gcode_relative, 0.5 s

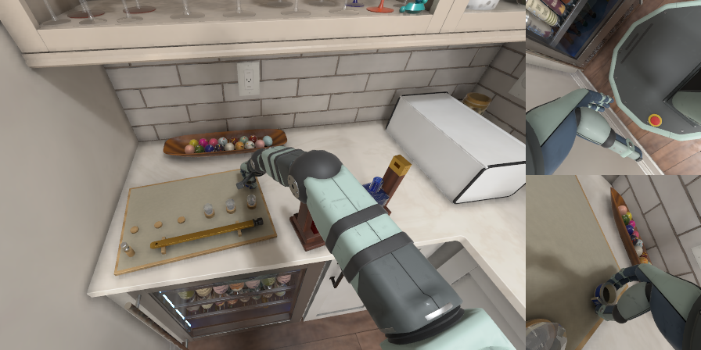R 703 -132 946, 3 -9 -100, 96 27 0, 34, tips 12 15 104, 20 63 105, 6 62 105, -8 34 49. L 27 189 480, -61 0 -79, -79 0 61, 81, tips 13 10 103, 18 -89 104, 3 -89 105, -11 -90 102. Base. Head -15 45. Camera 133 -21 1562, 68 -19 -71, -26 -96 0

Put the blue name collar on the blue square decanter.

T1 G91 G1 X-28.6 Y-49.0 Z53.9 A2.2 B0.6 C-0.6 S19.7
T1 M100 (ring) 0.0 0.9 -1.5
